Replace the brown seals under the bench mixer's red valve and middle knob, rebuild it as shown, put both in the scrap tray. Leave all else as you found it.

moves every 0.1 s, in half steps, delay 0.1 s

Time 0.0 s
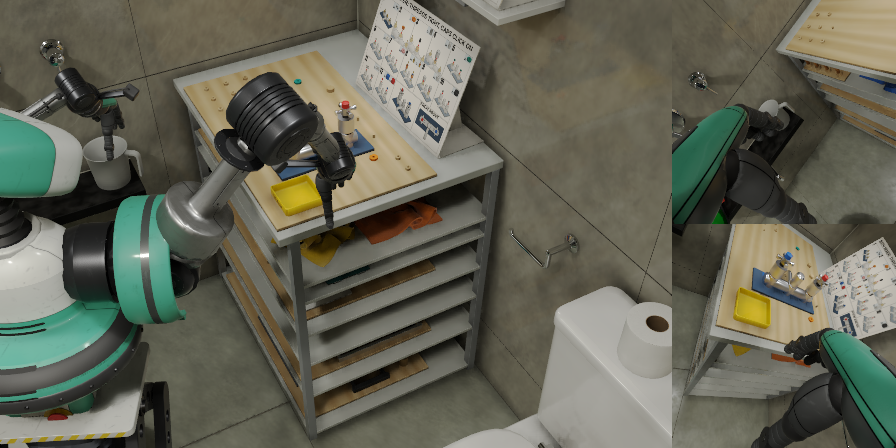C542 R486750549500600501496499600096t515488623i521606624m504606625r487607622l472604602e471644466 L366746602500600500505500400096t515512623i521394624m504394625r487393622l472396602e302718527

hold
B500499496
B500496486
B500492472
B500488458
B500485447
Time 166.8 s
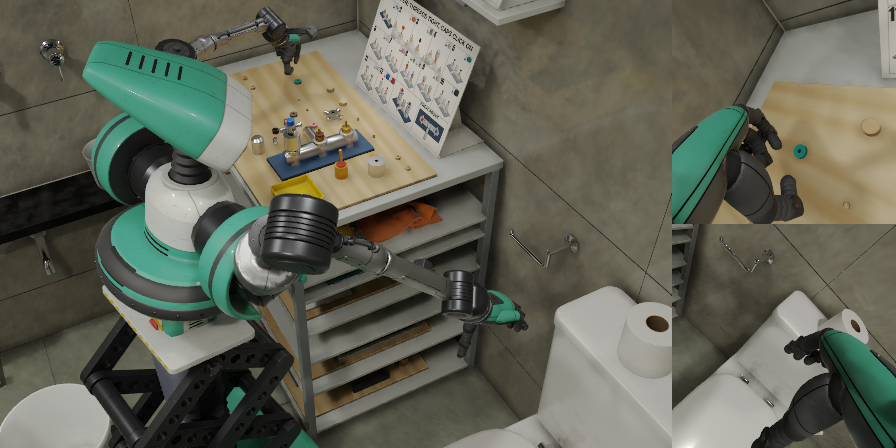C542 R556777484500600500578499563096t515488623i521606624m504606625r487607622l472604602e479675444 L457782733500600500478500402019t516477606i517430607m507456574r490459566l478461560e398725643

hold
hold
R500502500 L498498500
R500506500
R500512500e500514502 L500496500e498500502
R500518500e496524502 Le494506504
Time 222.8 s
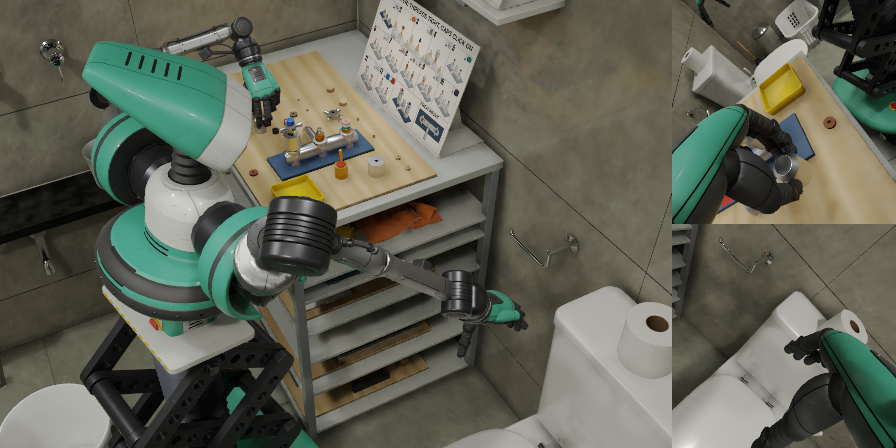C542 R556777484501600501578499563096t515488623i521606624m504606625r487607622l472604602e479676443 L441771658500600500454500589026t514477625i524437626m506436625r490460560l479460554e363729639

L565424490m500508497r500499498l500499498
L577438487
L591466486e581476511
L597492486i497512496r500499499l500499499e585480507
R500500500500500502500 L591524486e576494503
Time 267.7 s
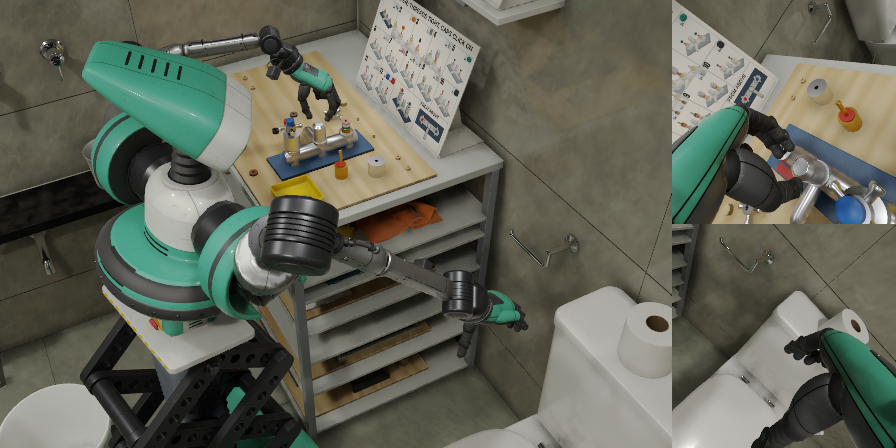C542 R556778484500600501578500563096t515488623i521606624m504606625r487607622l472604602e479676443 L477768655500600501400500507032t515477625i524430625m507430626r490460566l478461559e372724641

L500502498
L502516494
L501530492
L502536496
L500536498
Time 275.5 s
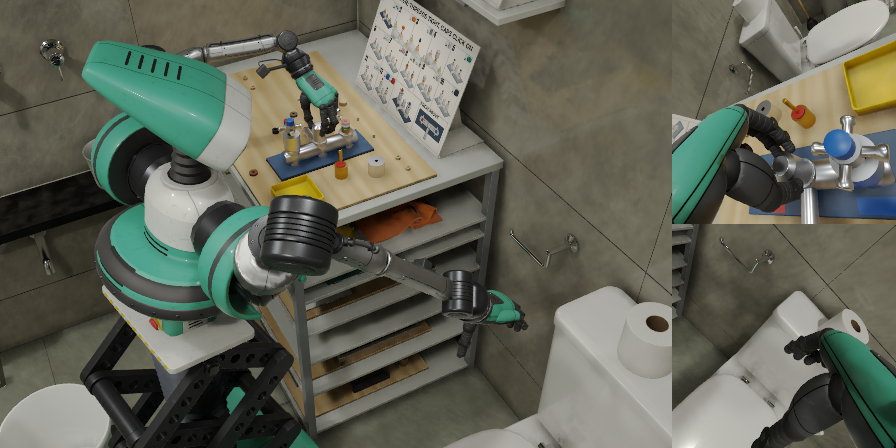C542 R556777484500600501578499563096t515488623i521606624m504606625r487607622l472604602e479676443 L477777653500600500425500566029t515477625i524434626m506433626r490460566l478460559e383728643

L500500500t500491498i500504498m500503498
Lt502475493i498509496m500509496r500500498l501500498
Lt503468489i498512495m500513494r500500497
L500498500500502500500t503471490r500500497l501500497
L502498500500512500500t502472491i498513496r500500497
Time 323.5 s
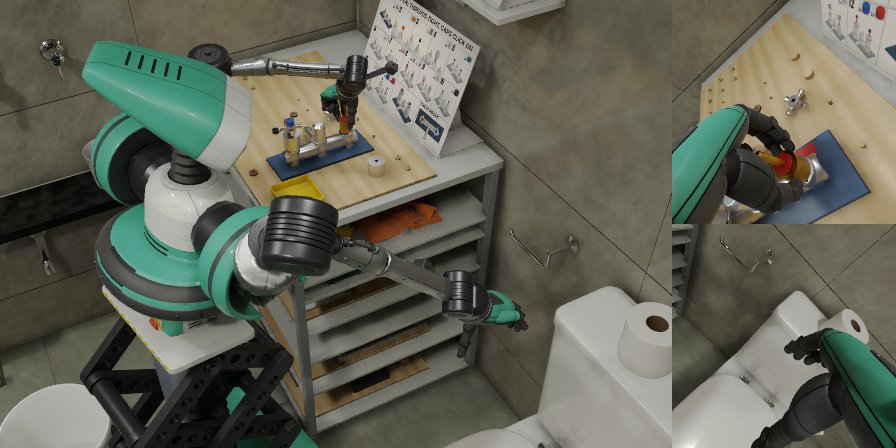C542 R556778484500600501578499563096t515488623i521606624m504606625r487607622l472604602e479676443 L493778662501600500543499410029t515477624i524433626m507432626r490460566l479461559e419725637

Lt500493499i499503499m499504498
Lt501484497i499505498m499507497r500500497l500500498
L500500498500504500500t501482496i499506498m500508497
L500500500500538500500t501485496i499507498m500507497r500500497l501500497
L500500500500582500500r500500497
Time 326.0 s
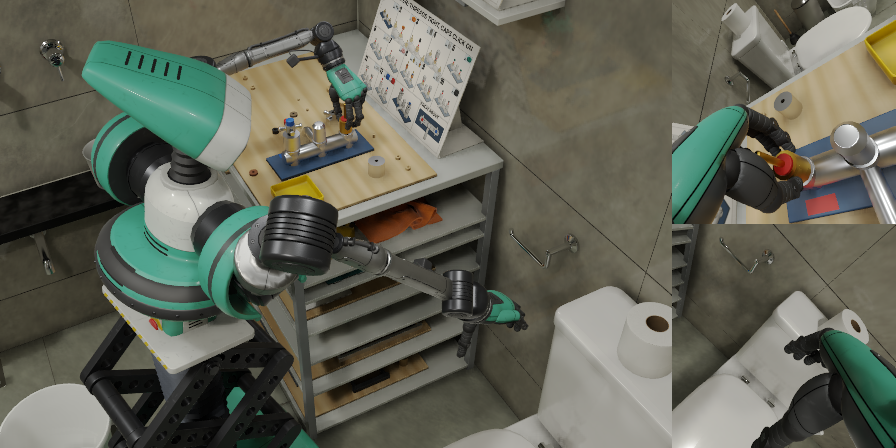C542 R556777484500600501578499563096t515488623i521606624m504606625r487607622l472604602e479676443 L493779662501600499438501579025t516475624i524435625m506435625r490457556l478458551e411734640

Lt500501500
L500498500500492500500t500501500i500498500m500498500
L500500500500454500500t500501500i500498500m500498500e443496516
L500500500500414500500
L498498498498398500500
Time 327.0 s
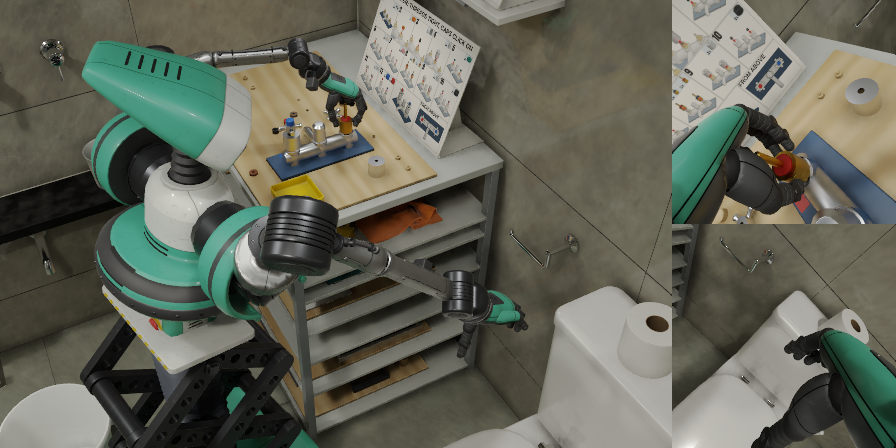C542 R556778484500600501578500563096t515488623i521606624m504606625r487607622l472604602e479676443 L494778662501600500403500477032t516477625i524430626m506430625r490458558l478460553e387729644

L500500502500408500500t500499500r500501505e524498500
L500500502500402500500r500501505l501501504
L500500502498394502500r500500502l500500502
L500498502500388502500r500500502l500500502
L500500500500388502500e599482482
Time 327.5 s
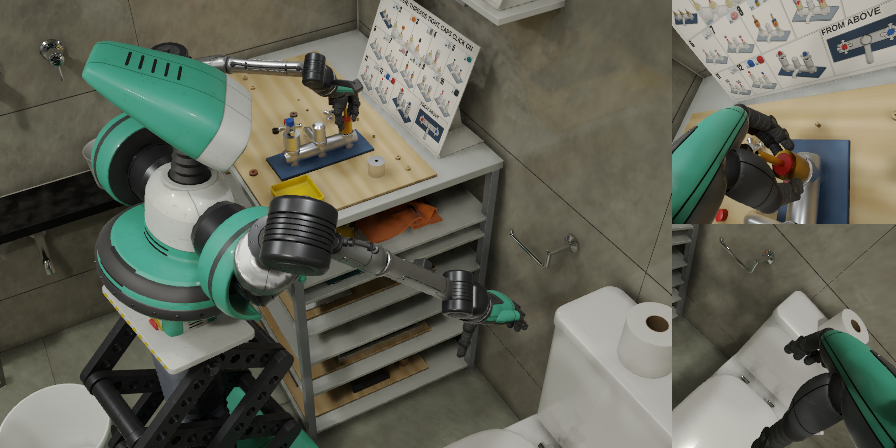C542 R556777484500600501578499563096t515488623i521606624m504606625r487607622l472604602e479676443 L494778662502600499460499408032t515477625i524430626m506430626r490459565l479461559e395727643

L500500500500388502500
L498496502500392504500e600494468
L498500500500426504500
L498498498500470502500
hold
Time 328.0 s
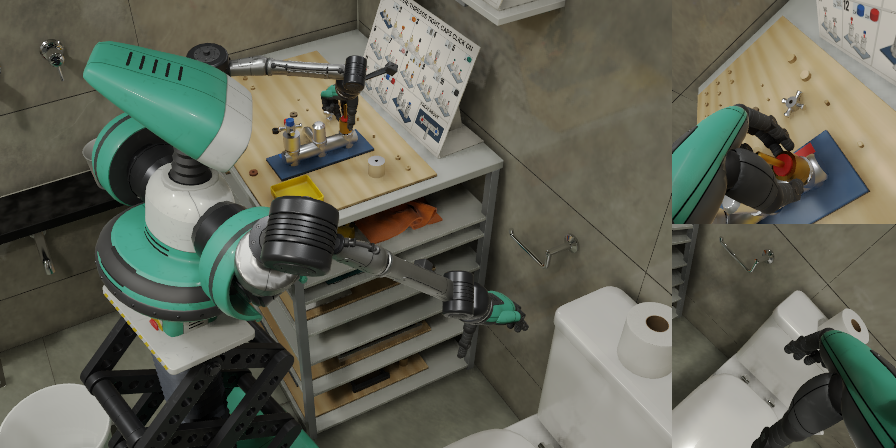C542 R557778484500600501578500563096t515488623i521606624m504606625r487607622l472604602e479676443 L494778662502600500543500410033t515477625i524430626m506430626r490459566l479461560e418725637

L498500500
L500500500
hold
hold
hold
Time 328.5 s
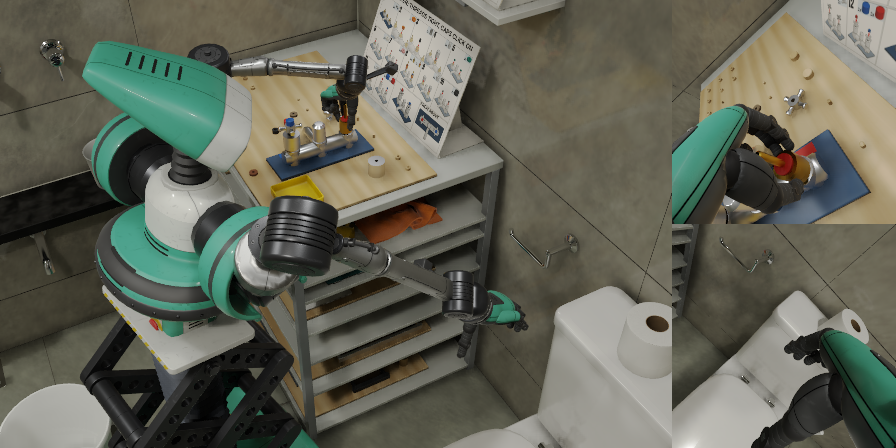C542 R556778484500600501578500563096t515488623i521606624m504606625r487607622l472604602e479676443 L493778662501600500543499410033t515477625i524430626m506430626r490459566l479461560e419725637

L498502500
hold
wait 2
Li500505500m500505500
Li500506500
Li500506500m500506500
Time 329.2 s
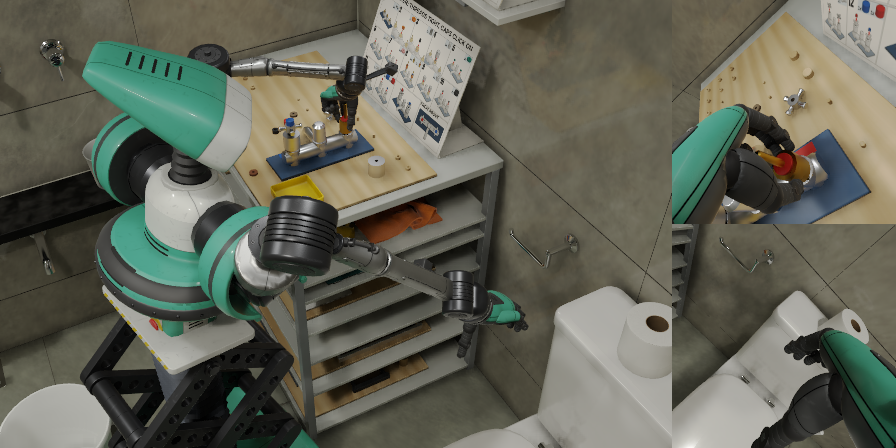C542 R556778484500600501578499563096t515488623i521606624m504606625r487607622l472604602e479676443 L493779662501600500543499410030t515477625i524432626m506432626r490459566l479461560e419726637

Li500501500m500503500
Lt501484496i499508497m499506497r500500499l500500499
L500500500500508500500t503470490i498514495m499512494r500500497l500500497
L502500500500546500500t504460483i497520492m499518491l501500497
L500498500500588500500t504462484i497519493r500500497
L500498500500606500500i497519493r500500497l501499498e405494526
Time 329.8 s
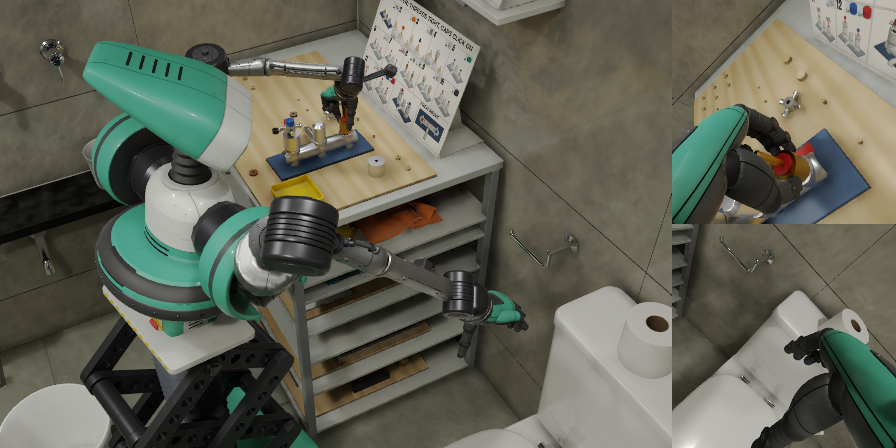C542 R557778484500600501578500563096t515488623i521606624m504606625r487607622l472604602e479676443 L493779662501600500530499404024t515474624i524436625m506435625r490459563l479461557e415726638

L500498498502610498500l501500498
L500498498502610498500r500500497l500500498
L502498498500608498500e420508507
L502498498500592498500i496520493r500499497l500500498
L500498498500572498500
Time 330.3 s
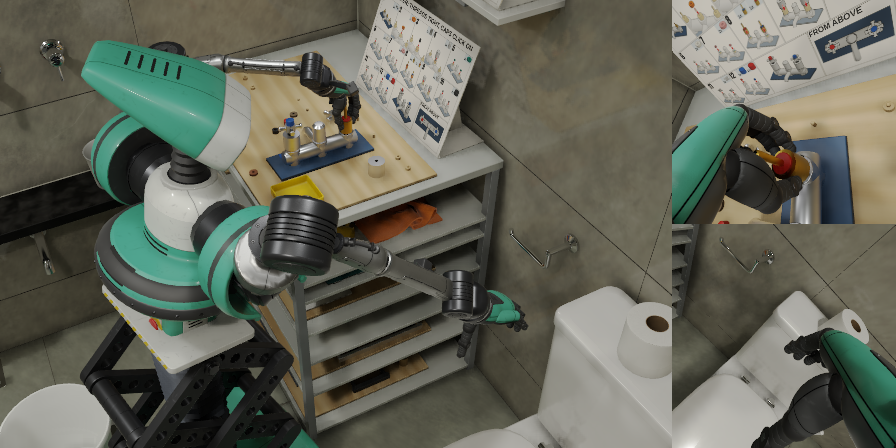C542 R556777484500600501578500563096t515488623i521606624m504606625r487607622l472604602e479675443 L493779662500600500434500425024t515474624i525435625m505435625r490460560l479460554e392726643

L500498498500564498500r500499498l500499498
L502498498500564498500
L502498498502564498500
L500498496502564500500r499499499l500499499
L500498496500564500500
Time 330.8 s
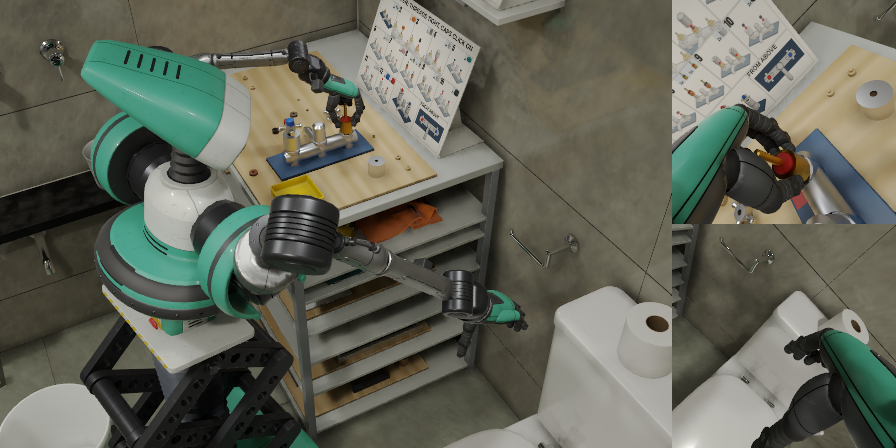C542 R556777484500600501578500563096t515488623i521606624m504606625r487607622l472604602e480675443 L493779662501600500402501479023t518474624i523435625m505436625r490459557l478459552e386729643

L502498496500560500500t499464485r500499499
L500498494500546500500e522504501
L500498494500532500500t494464485i498522492
L500498494500526500500
R500500498 L500498498500496500500
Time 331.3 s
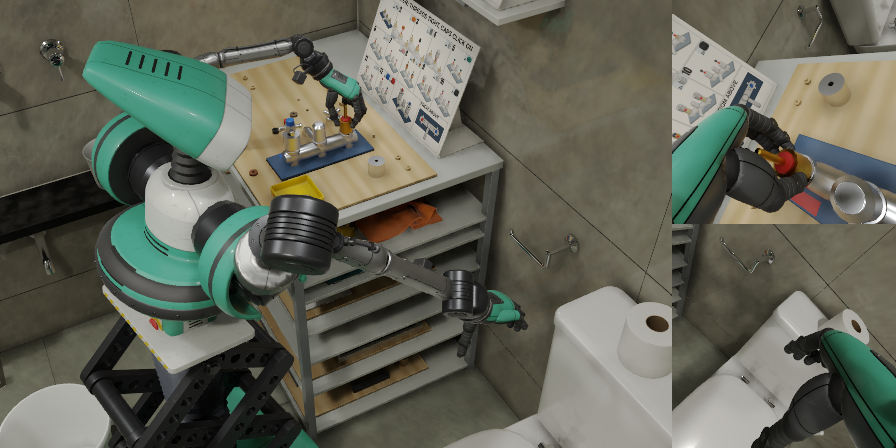C542 R556778485500600501578500563096t515488623i521606624m504606625r487607622l472604602e479676443 L494779663501600500403501524022t522473624i523434626m505437625r490457556l478459551e392732644

Lt492464485
hold
Lt492464484i496521492m501516492
hold
hold
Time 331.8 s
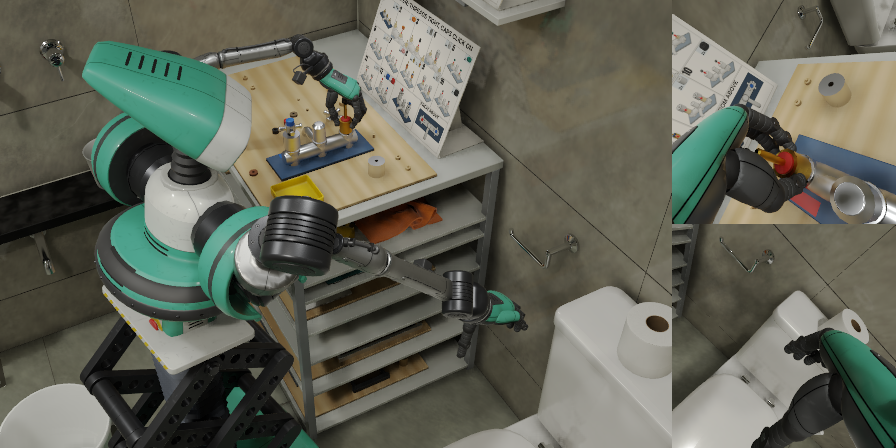C542 R556778484500600501578499563096t515488623i521606624m504606625r487607622l472604602e479676443 L494779662501600500402501522023t521473624i525435626m505437625r490457556l478459551e391732644

L500498496500510500500
L500498494500520500500t491464484m500515493
L500498494500524500500
L499498492500524502500
L497498492500516502500
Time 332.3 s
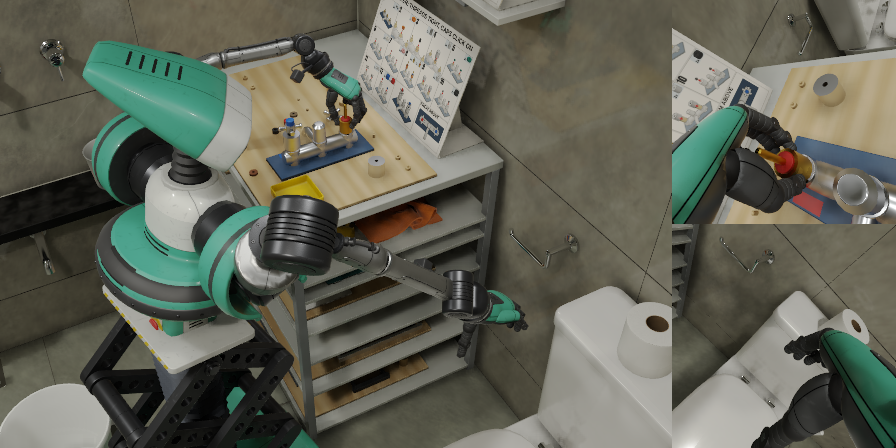C542 R556778485500600501578500563096t515488623i521606624m504606625r487607622l472604602e479676443 L494779663502600500405502531023t520474624i525435626m506437625r490457556l478459551e393733644

Lt490464484i496521492
hold
hold
L500498498500500500500
hold
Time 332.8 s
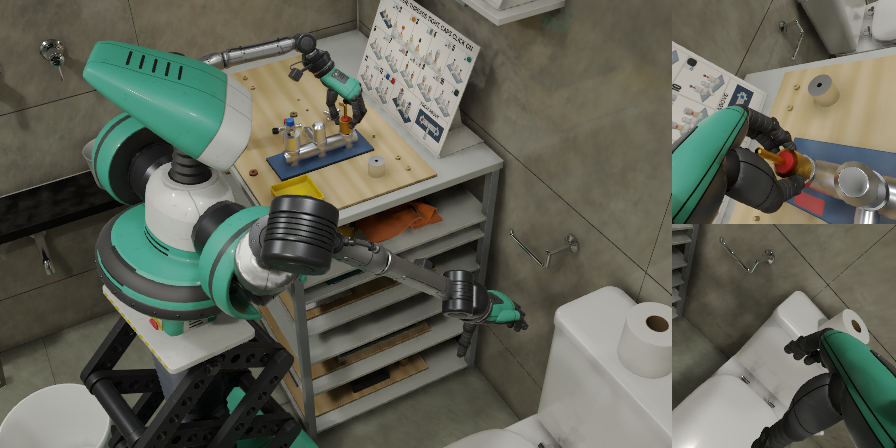C542 R556778485500600501578500563096t515488623i521606624m504606625r487607622l472604602e479676443 L494779663502600500407502536023t518474624i525434626m505437625r490457556l478459551e394733644

hold
Lt490464484
L500500500500500500500
hold
hold
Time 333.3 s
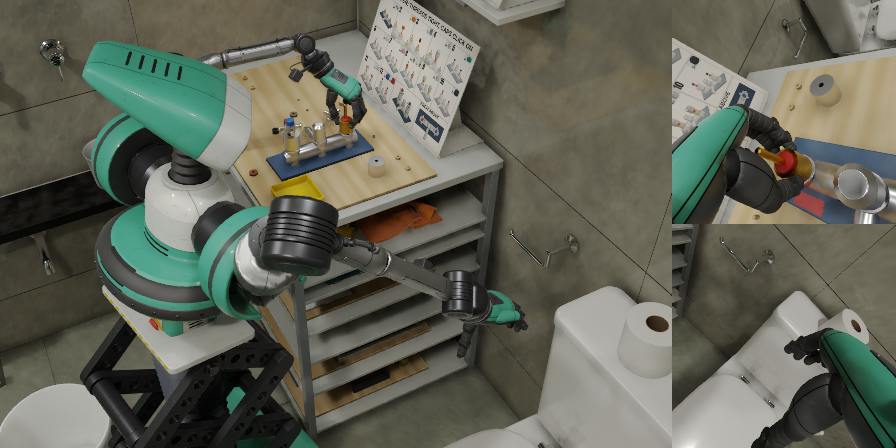C542 R556778484500600501578499563096t515488623i521606624m504606625r487607622l472604602e479676443 L494779663502600500406502534023t517474624i525435626m506437625r490457556l478459551e393733644

hold
L500498496500508502500t494474491i497515495m500511495
L500498494500510502500t497492498i499504499m500503499
L500498494500508502500t500501500i500499500m500499500
L498494494t499501500i500499500m500498500
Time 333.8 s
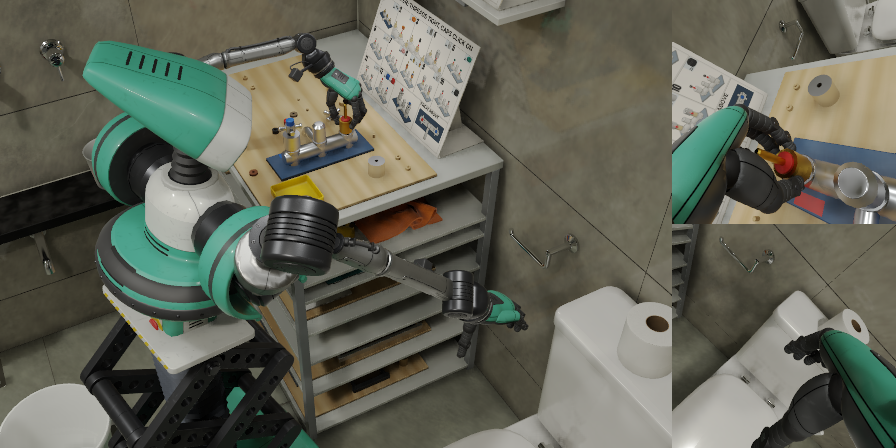C542 R556778485500600501578500563096t515488623i521606624m504606625r487607622l472604602e479676443 L494779662502600500407502536025t518475624i525434626m505436625r490457556l478459551e394733644

L498478496t499501500i500498500m500498500
L498460500t499501500i500497500m500499500
L498450500t499504500i500494500m501495500r500501502l500501501
L500448500t499509500i500490500m501489500r500501504l500501503
L500450500t499508500i499491500m501489500
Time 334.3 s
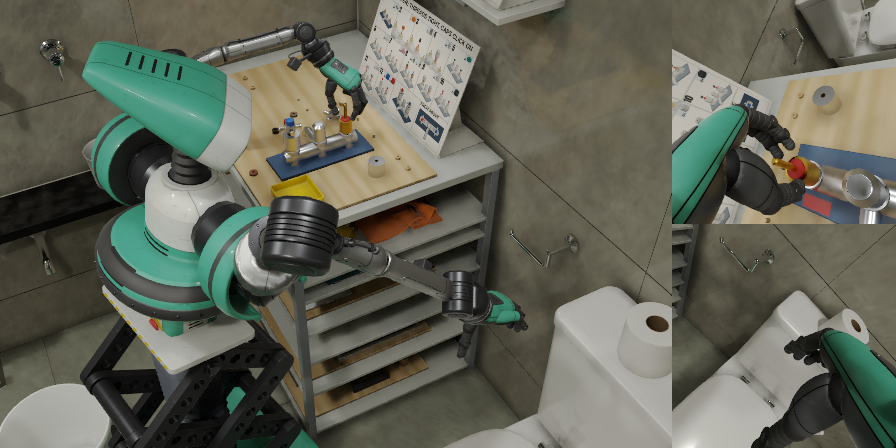C542 R556778484500600501578499563096t515488623i521606624m504606625r487607622l472604602e479676443 L493770662501600500408501538035t517479624i525428626m506430626r490458557l478459552e395731643

L502452498t499505500r500501506l501501505
L513452481500506500500
L525460458500512500500r500501505l500500503e526478496
L538488439500516500500t499500500r500500502l500500502e534486496
L548520429500520500500r500500502e538504494
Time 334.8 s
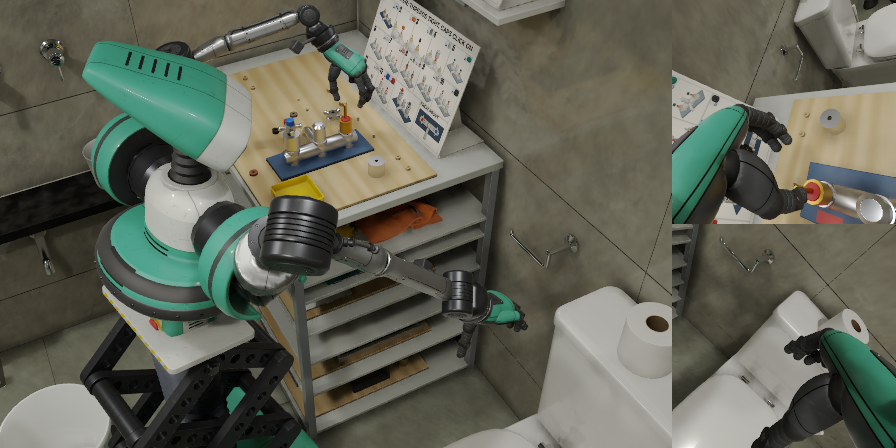C542 R556778484500600501578500563096t515488623i521606624m504606625r487607622l472604602e479676443 L497759656502600500410501543050t516486624i524421626m506421626r490460565l478460558e398726643

L546552431500520500500e536518494
L540570441500516500500l500500501
L537574446500514500500
L535570448500514500500
L527556458500512500500
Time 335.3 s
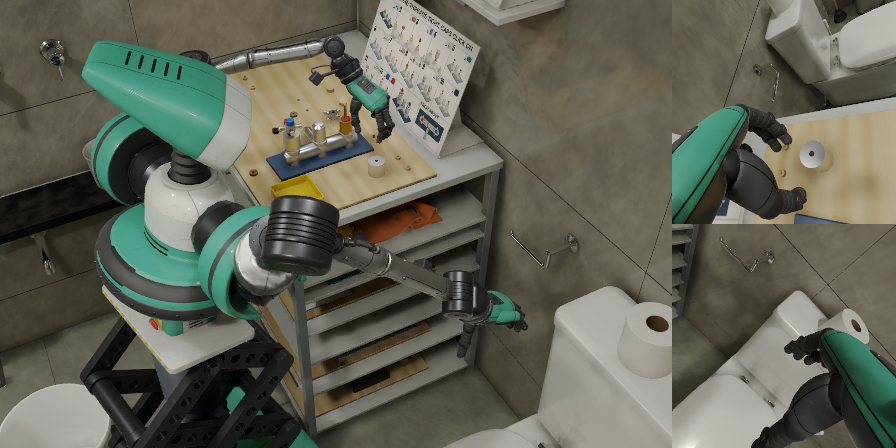C542 R556778484500600501578500563096t515488623i521606624m504606625r487607622l472604602e480676443 L509774639501600500418501558050t515486624i524421626m506421626r490460566l478460559e408731641

L520538471500508498500
L509518485
L502506496
L498500500500500500500
hold
hold
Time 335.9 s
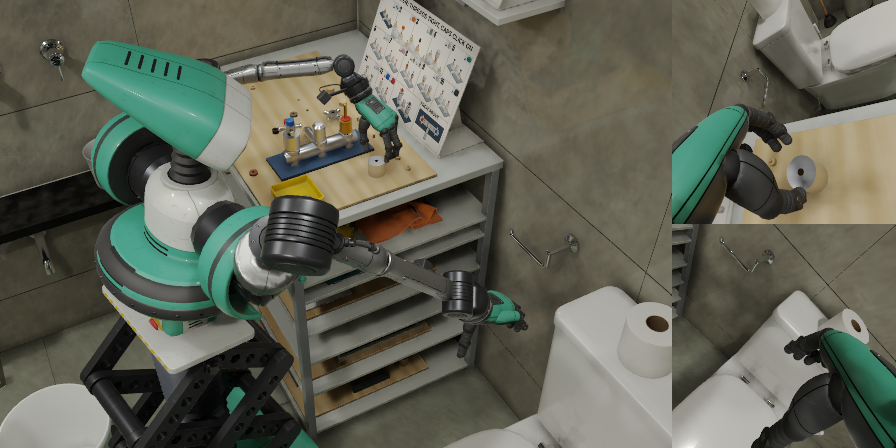C542 R556778484500600501578499563096t515488623i521606624m504606625r487607622l472604602e479676443 L512782633501600500421501562050t515486624i524421626m506421626r490460566l478460559e413735640

hold
L498520502
L498540504e498512500
L498542502e500510500
L500528500
L500514500
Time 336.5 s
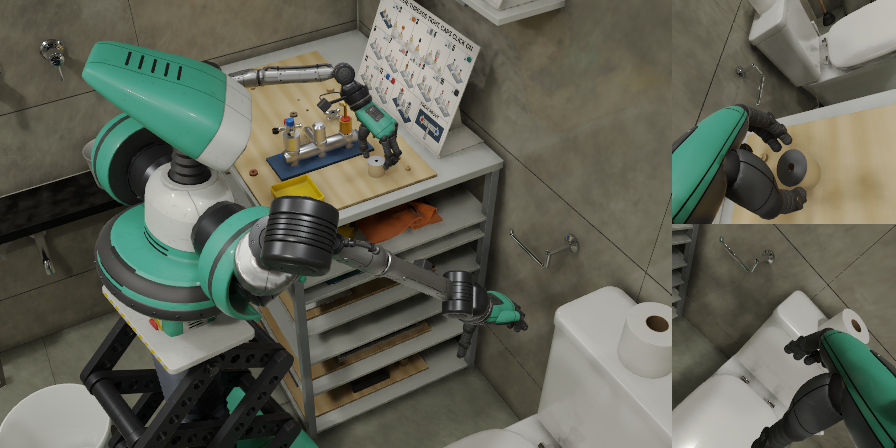C542 R556778484500600501578500563096t515488623i521606624m504606625r487607622l472604602e479676443 L512788634501600500421501562050t515486624i524421626m506421626r490460566l478460559e413737640

hold
hold
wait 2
Lt500495500i500506500m500506500
hold
Lt500495500i500506500m500506500
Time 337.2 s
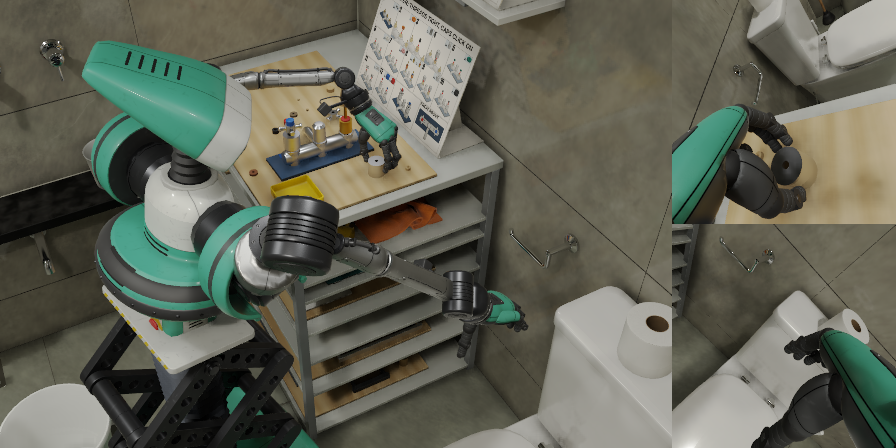C542 R556778484500600501578500563096t515488623i521606624m504606625r487607622l472604602e479676443 L512790634501600500421501562044t515483624i524424626m506424626r490460566l478460559e413738639

Lt500496500i500507500m500506500
Lt500496500i500507500m500506500
Lt500501500i500502500m500506500
Lt501493499i499504499m500502499r500500499
Lt501485497i499506498m500504497r500500497l501500498
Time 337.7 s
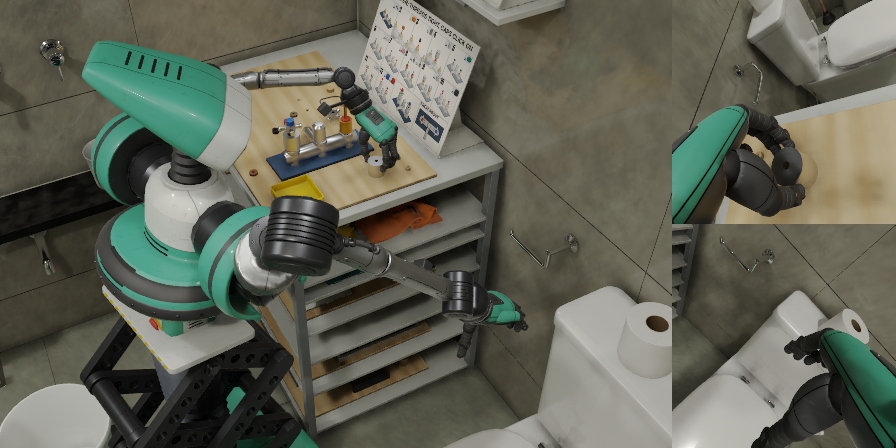C542 R556778484500600501578499563096t515488623i521606624m504606625r487607622l472604602e479676443 L512790634501600500421501562037t515483625i524430626m506432626r490460566l478460559e413738639

Lt502479496i499509498m500506497
L500498500t501481496i499509498r500500497l501500497
L500490500i499511497m500508497r500500497
L498480500l500500498
L493458508t502482496r499500497l500500498
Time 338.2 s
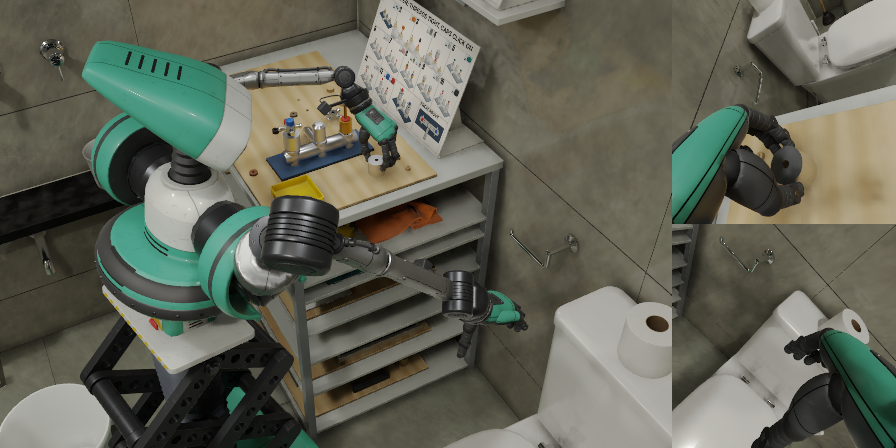C542 R556778484500600501578500563096t515488623i521606624m504606625r487607622l472604602e479676443 L512789634501600500421501562034t514480624i524430626m506431625r491460562l479460556e413738639

L487438519
L476424534i498510498m499508498r500499497l500499498
L467418548
L462416557r500499498l500499498e480464505
L462416557e486462503
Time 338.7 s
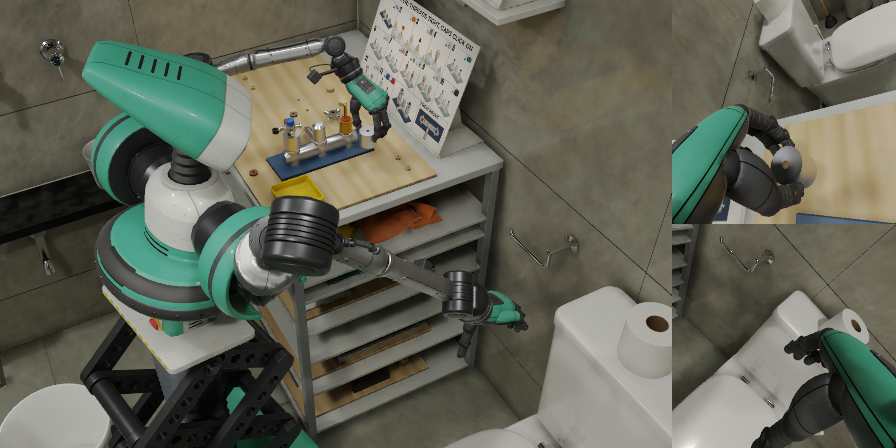C542 R556778484500600501578499563096t515488623i521606624m504606625r487607622l472604602e479676443 L506771642502600500421501562034t515480624i524430626m506431625r490459558l479459553e409732641

L462418559e492468501
L462430561r500499499l500499499e494472498
L460470563
L462508559
L476534538r499499499
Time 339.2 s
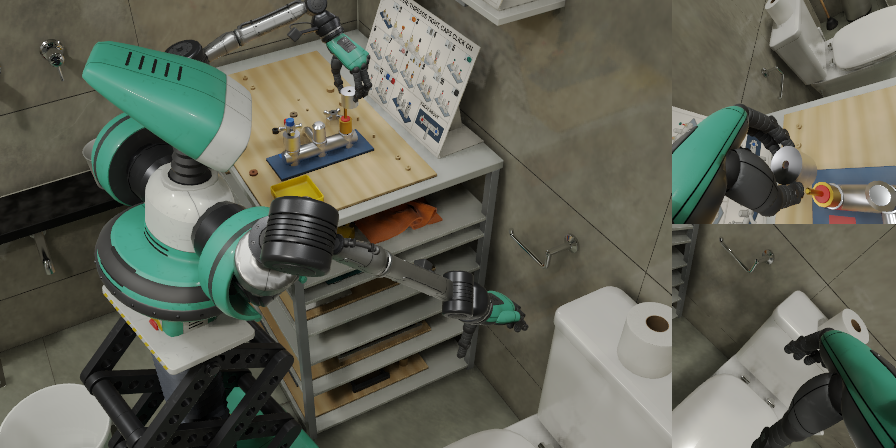C542 R556778484500600501578499563096t515488623i521606624m504606625r487607622l472604602e479676443 L496756659502600500421502562034t515480624i524430626m506431625r490458556l478458551e406725641

L493540512
L500534500
L500526498
L500514500
hold
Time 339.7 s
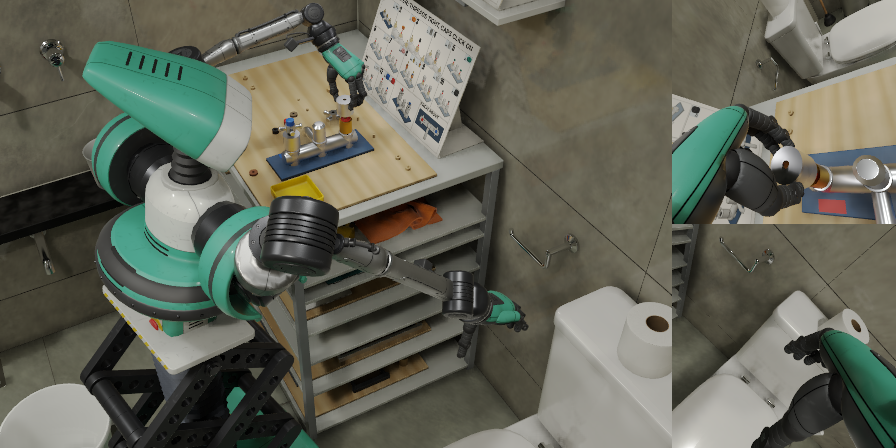C542 R556778484500600501578499563096t515488623i521606624m504606625r487607622l472604602e479676443 L494764662501600500421501562034t515480624i524430626m506431625r489457556l478458551e404729642

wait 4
L500498498
hold
hold
hold
L500504500
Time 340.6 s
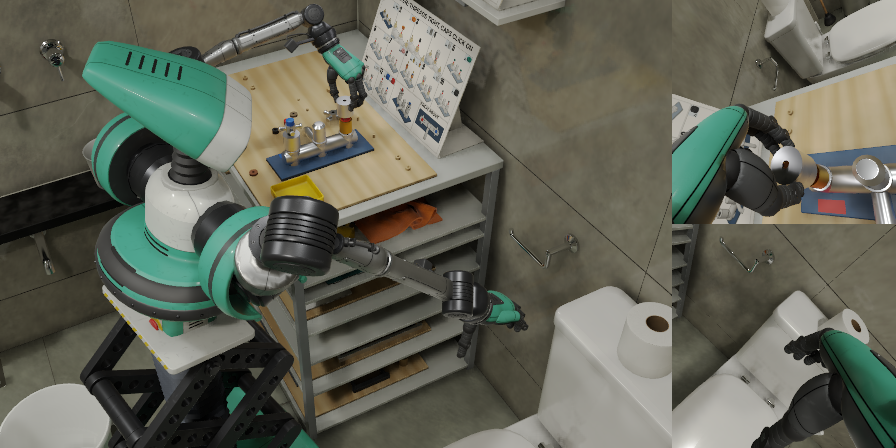C542 R556778484500600501578500563096t515488623i521606624m504606625r487607622l472604602e479676443 L494765662501600500421501562034t515480624i524430626m506431625r489457556l478458551e404729642

L500508500
L500510500
L500510500
L500510498
L500510498
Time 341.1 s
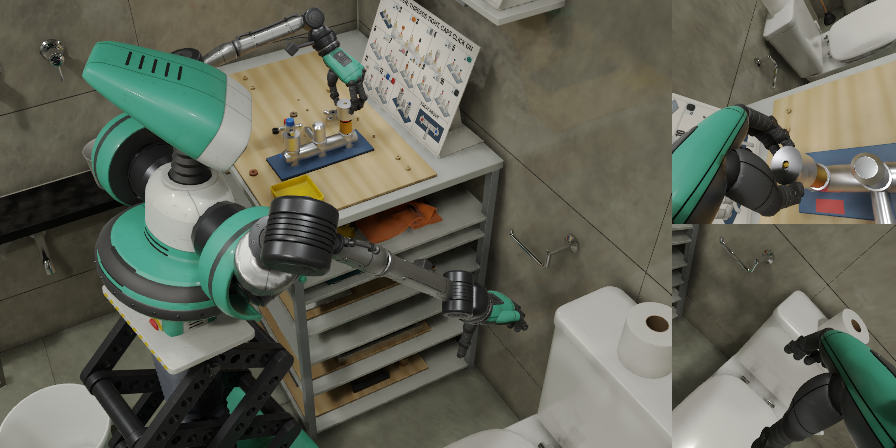C542 R556778484500600501578500563096t515488623i521606624m504606625r487607622l472604602e479676443 L494767662501600500421501562034t515480624i524430626m506431625r489457556l478458551e404730642

L500510500
L500512500
L500512500
L500510500
L500508500
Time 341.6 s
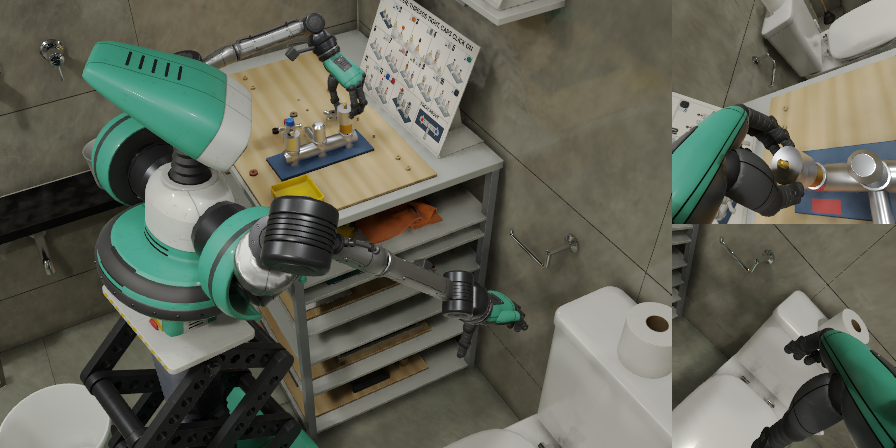C542 R556778484500600501578500563096t515488623i521606624m504606625r487607622l472604602e479676443 L494770662501600500421501562034t515480624i524430626m506431625r489457556l478458551e403732642

L500510498
L500512498
L500512500
L500510500
L500510500
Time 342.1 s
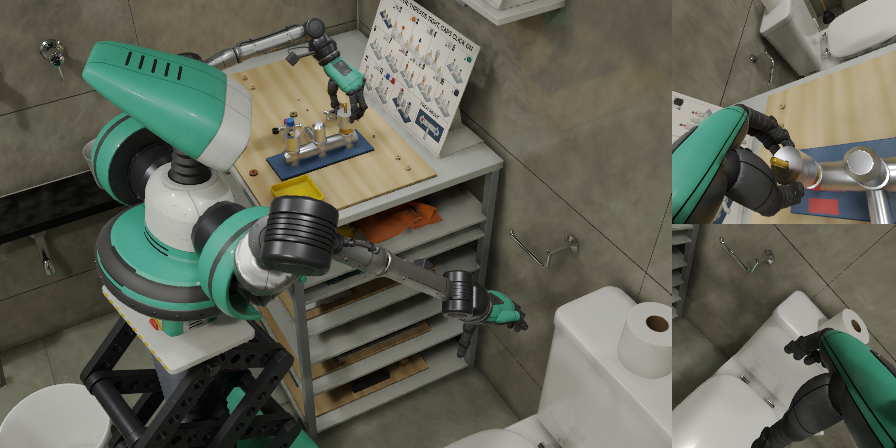C542 R556778484500600501578500563096t515488623i521606624m504606625r487607622l472604602e479676443 L494774662501600500421501562034t515480624i524430626m506431625r489457556l478458551e403733642

L500510500e498496500
L500510500
L500508498
hold
L500502500
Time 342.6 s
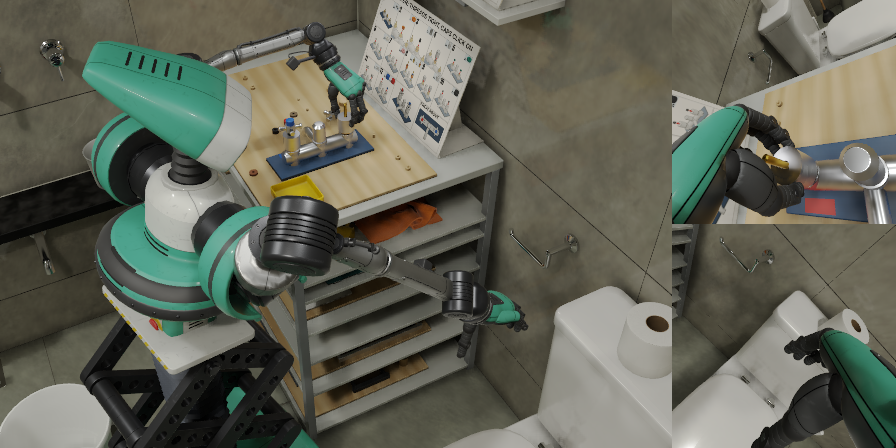C542 R556778484500600501578499563096t515488623i521606624m504606625r487607622l472604602e479676443 L494776662501600500421501562034t515480624i524430626m506431625r489457556l478458551e403733642

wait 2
Lt502484497i499509498m500506498
Lt501493499i499504499m500503499
Lt500501500i500499500m500499500
L500496500t500501500i500499500
L500482500t500501500i500498500m500498500
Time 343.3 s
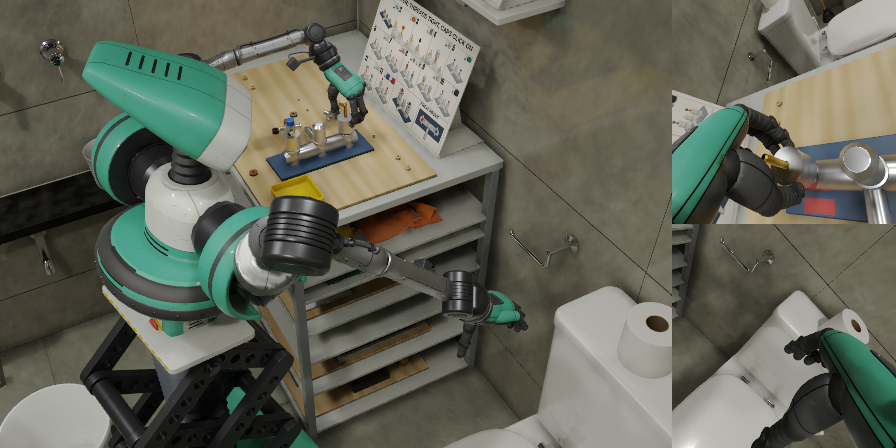C542 R556778484500600501578499563096t515488623i521606624m504606625r487607622l472604602e479676443 L494777662501600500421501562036t515481624i524430626m506431625r489457556l478458551e403733642

L498466500t500502500i500498500m500498500
L496448500t500504500i500495500m500495500r500500501
L494438500t500505500i500492500m500492500r500503503l500500503
L482436505t500502500r500502506l501502505
L469444512i500497500r500501504l501503506
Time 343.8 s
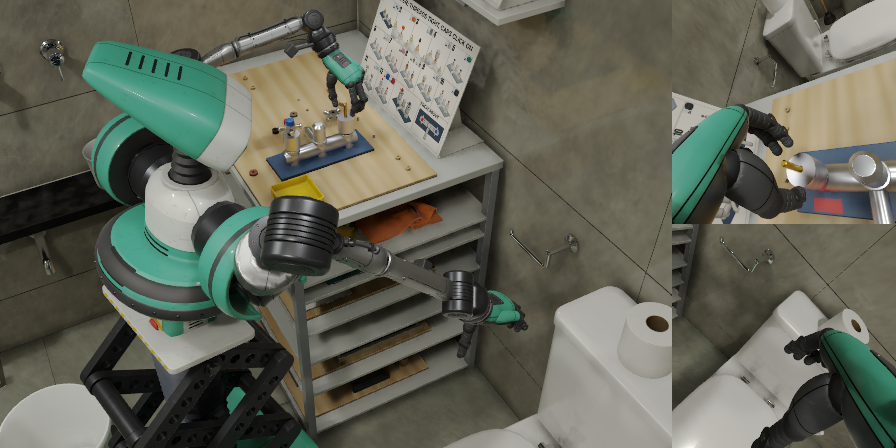C542 R556778484500600501578499563096t515488623i521606624m504606625r487607622l472604602e479676443 L493766662501600500421501562047t515486625i524423626m506425625r490458557l478458552e403730642

L463466514r500500503l501502504
L467490514r500500502l500500502
L481502509r500500502l500500502
L494502502r500500502
Lr500500502
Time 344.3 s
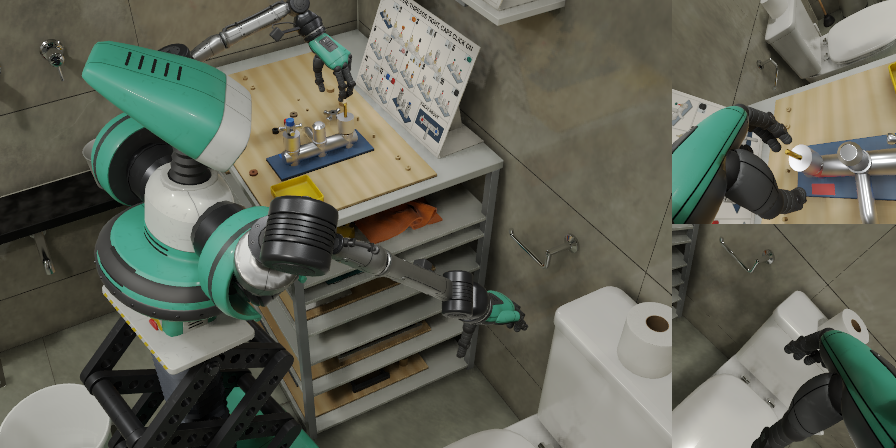C542 R556778484500600501578499563096t515488623i521606624m504606625r487607622l472604602e479676443 L486759665502600500421501562051t515486625i524420626m506421625r490460563l478460558e398728643

Lr500500502
hold
Lt500503500i499496500m500504498
Lt500511501i496488501m499521488
Lt500519500i494480499m499533468
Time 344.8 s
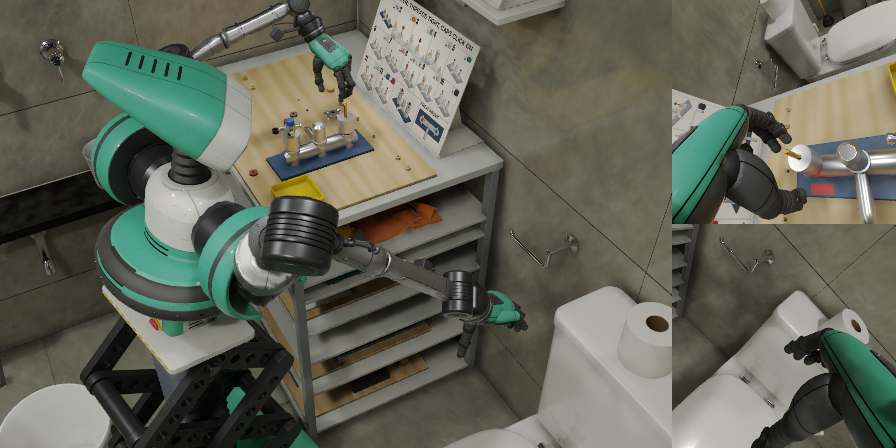C542 R556778484500600501578499563096t515488623i521606624m504606625r487607622l472604602e479676443 L486759665501600500421501562052t515488625i523418626m506425624r490460566l478461559e398728643

Lt500521498i493480497m500526459
Lt500515498i495487497m501513469
Lm501501484
Lm501501492
hold
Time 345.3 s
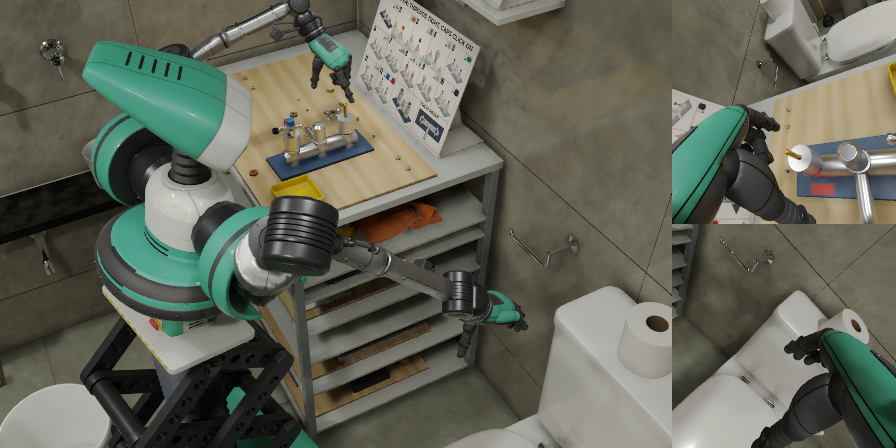C542 R556778484500600501578499563096t515488623i521606624m504606625r487607622l472604602e479676443 L486759665501600500421501562072t515512623i515394624m506456578r490460566l478461559e398728643

hold
L475510510t501492502i500508502m500500499e478498503
L449524521t501487502i500514502
L432536528t501486500i500516497
L426546529t500489496i500512493
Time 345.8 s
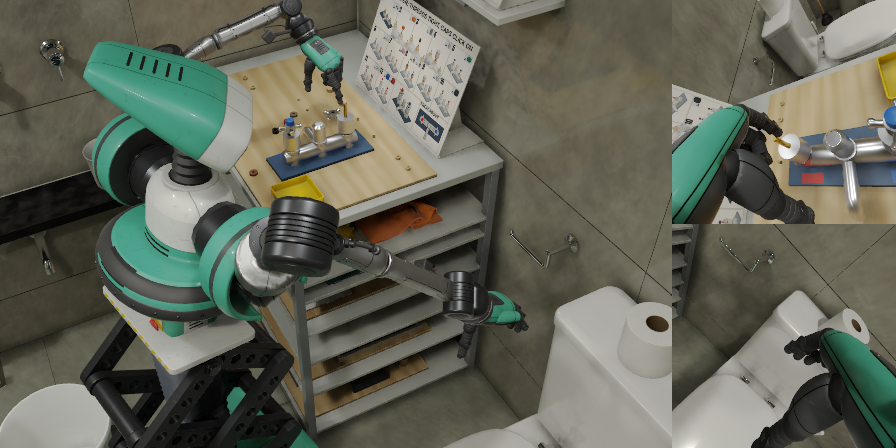C542 R556778484500600501578500563096t515488623i521606624m504606625r487607622l472604602e479676443 L479762668501600500421501562056t515502625i515406626m506457574r490460566l478461559e393728643

L424552531t500491490i500511486
L426556531t500488484i501511486
L428558529t500490486i501510490
L430560529t501489492i502509497
L436562526t500494498i500501499e466508494
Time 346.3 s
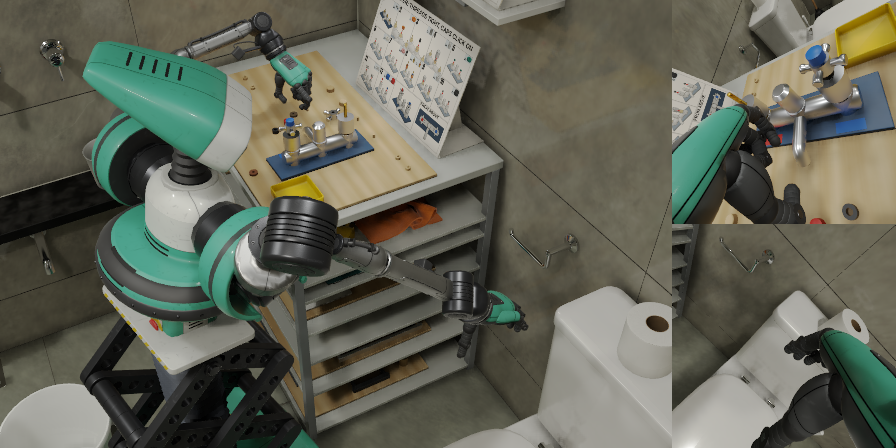C542 R556778484500600501578499563096t515488623i521606624m504606625r487607622l472604602e479676443 L458777676501600500421501562028t516484608i516426608m506457574r490460566l478461559e378734643

L445562524t500498499i500504499m500500499r500500499
L463554516i500503500m500499500r500500501
L478544507t501498499m500500501r500500501
L490524503t501497500m500500501
Lt501496500
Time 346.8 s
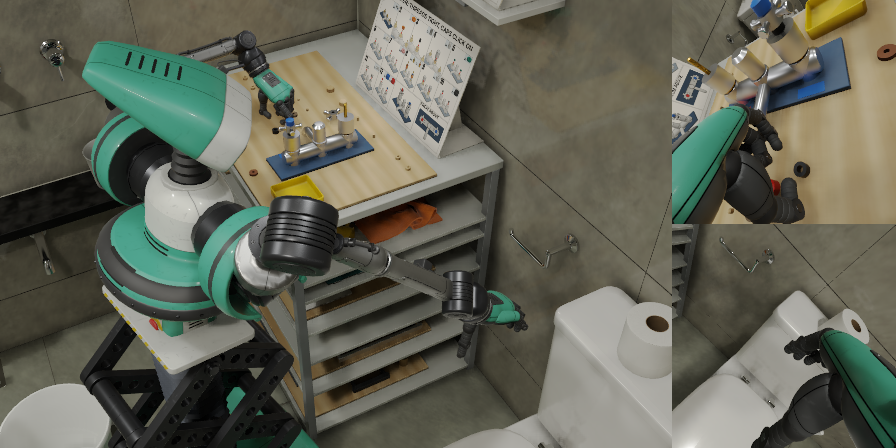C542 R556778484500600501578500563096t515488623i521606624m504606625r487607622l472604602e479676443 L447792681501600500421501562020t517478606i517431608m506456574r490460566l478461559e371737641

Lt500498500i501503499m500500499r500500499
Lt500495499i501507498m500500497r500500497l501500498
Lt499500500i500501500m500500499r501500500l501500500
Lt500500501i499497501m500500501r500500501
L500504500t500501501
